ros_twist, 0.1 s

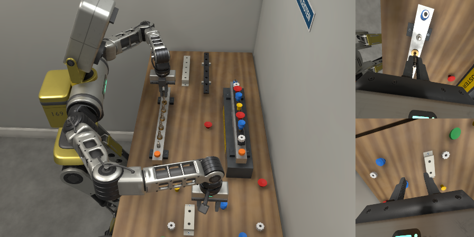R 469 -458 132, 0 1 -100, -99 11 0, 46. L 337 152 108, 0 0 -100, 99 -12 0, 10. Base. Camera 354 -1013 1113, 3 70 -71, 100 -5 -2

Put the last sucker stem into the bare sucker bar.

right_twist: {linear: {x: 0.000, y: 0.000, z: 0.000}, angular: {x: 0.00, y: 0.00, z: 0.00}}
right_gripper: {position: 0.046}
left_twist: {linear: {x: -0.001, y: -0.001, z: -0.022}, angular: {x: 0.00, y: 0.00, z: 0.00}}
left_gripper: {position: 0.000}
cmd_vel: {linear: {x: 0.000, y: 0.000}, angular: {z: 0.00}}
